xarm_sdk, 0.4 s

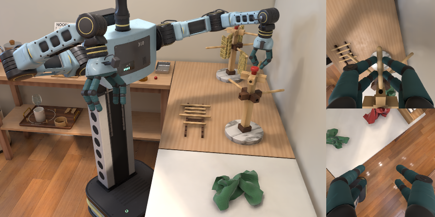R 452 -371 431, 37 -13 -92, 1 -99 14, 66, tips 19 -41 131, 19 41 131, -19 41 131, -19 -41 131. L 479 448 311, 0 0 -100, 94 33 0, 8, tips 18 10 131, 19 -14 131, -19 -12 131, -19 12 131. Base. Camera 1120 -798 897, -61 59 -53, 70 72 0
right.set_servo_cartesian([452.3, -371.3, 431.3, 171.5, -21.4, 3.5])
right.set_gripper_position(500)
right.move_thumb(18.6, -41.0, 131.4)
right.move_index(18.6, 40.9, 131.0)
right.move_middle(-18.6, 41.1, 131.0)
right.move_ring(-18.6, -40.7, 130.8)
left.set_servo_cartesian([479.4, 448.4, 310.9, -179.9, -0.1, 109.5])
left.set_gripper_position(58)
left.move_thumb(18.2, 10.0, 131.0)
left.move_index(18.6, -13.8, 131.1)
left.move_middle(-18.6, -12.3, 131.1)
left.move_ring(-18.6, 11.6, 130.8)
base.move(0.0, 0.0, 0.0)

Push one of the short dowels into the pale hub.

right.set_servo_cartesian([452.3, -371.4, 431.2, 171.5, -21.4, 3.5])
right.set_gripper_position(502)
right.move_index(18.6, 41.7, 131.0)
right.move_middle(-18.6, 41.3, 131.1)
right.move_ring(-18.6, -41.0, 130.8)
left.set_servo_cartesian([488.3, 431.2, 313.6, -180.0, -0.8, 107.3])
left.set_gripper_position(0)
left.move_thumb(18.2, 6.0, 129.0)
left.move_index(18.6, -4.8, 127.1)
left.move_middle(-18.6, -3.3, 127.1)
left.move_ring(-18.6, 5.5, 128.4)
base.move(0.1, -0.1, 0.0)
